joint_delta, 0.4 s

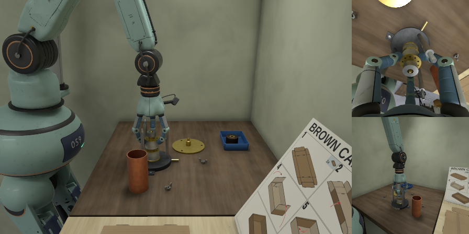R joints -1 28 131 0 17 83, 360 7 889, 0 0 -100, 14 -99 0, 41, tips 0 -28 146, 24 14 146, -25 15 146. Torso joints 315. Camera 553 -808 1274, -13 93 -35, 99 14 0

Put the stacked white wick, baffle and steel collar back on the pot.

R500501500500498500510t500494500i505503500m495503500
